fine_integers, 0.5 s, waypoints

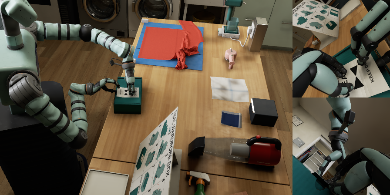R 441 -75 995, 86 -26 -43, 41 -13 90, 24, tips 13 18 104, 18 55 105, 4 55 105. L 505 -96 978, 0 -1 -100, -3 100 -1, 22, tips 13 -22 104, 18 -56 105, 4 -56 105. Base. Camera 229 -1209 1966, 23 71 -67, 95 -30 2
44055,-7527,99543,16969,12639,7964,2425,1298,1805,10403,1755,5522,10531,383,5459,10481,50470,-9561,97845,428,-31400,152,2165,1295,-2195,10445,1761,-5606,10545,387,-5635,10492,0,0,0

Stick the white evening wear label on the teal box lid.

42896,-7180,99980,16870,12548,8057,2006,1294,2228,10402,1753,5537,10530,384,5502,10481,50515,-9428,97303,415,-31378,61,2620,1201,-1994,10472,1767,-5709,10571,314,-5940,10602,-6,-51,-8
